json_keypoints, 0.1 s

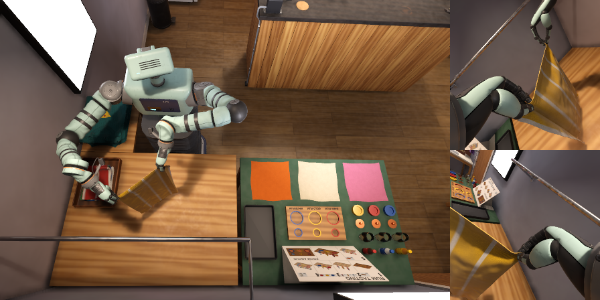R 566 -129 440, 5 25 -97, 80 57 19, 0, tips 13 38 102, 16 45 105, 4 43 103. L 422 50 439, 12 -9 -99, -98 13 -13, 0, tips 13 -36 103, 18 -47 105, 4 -46 104. Base. Camera 758 288 1495, -37 4 -93, -1 100 4
{"right": {"points": [560.1, -159.3, 556.1, 558.5, -135.2, 438.2, 574.5, -123.8, 442.0], "thumb": [12.7, 37.7, 102.2], "index": [16.3, 45.4, 104.7], "middle": [3.9, 43.4, 103.0]}, "left": {"points": [407.4, 59.9, 557.7, 412.4, 50.9, 437.7, 432.0, 48.4, 440.4], "thumb": [12.8, -35.6, 103.3], "index": [17.8, -46.5, 105.3], "middle": [3.9, -45.8, 104.1]}, "base": [0.0, 0.0, 0.000]}

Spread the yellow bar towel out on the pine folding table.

{"right": {"points": [570.5, -141.2, 555.0, 570.1, -116.6, 437.1, 586.2, -105.6, 441.1], "thumb": [14.9, 50.2, 96.5], "index": [16.3, 34.8, 100.2], "middle": [4.0, 42.1, 102.4]}, "left": {"points": [420.2, 79.7, 557.3, 425.3, 70.9, 437.3, 445.0, 68.4, 440.0], "thumb": [13.5, -41.1, 101.2], "index": [17.3, -40.7, 103.2], "middle": [3.3, -44.7, 103.4]}}
